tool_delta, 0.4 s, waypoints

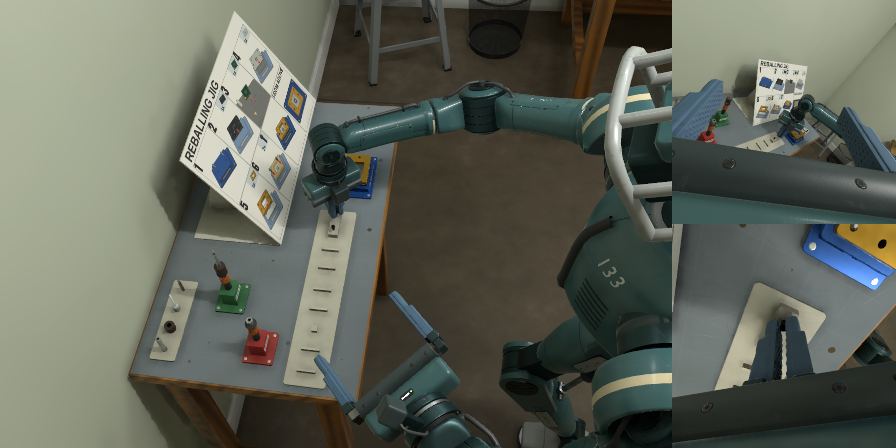R -108 1202 877, -1 100 0, 87 1 49, 6. L -39 794 390, -54 7 84, 79 -30 53, 110. Base. Camera 1240, -7 82 57, 100 9 0

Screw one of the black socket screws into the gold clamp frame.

R502504465500500498494 L500500501 B500500500
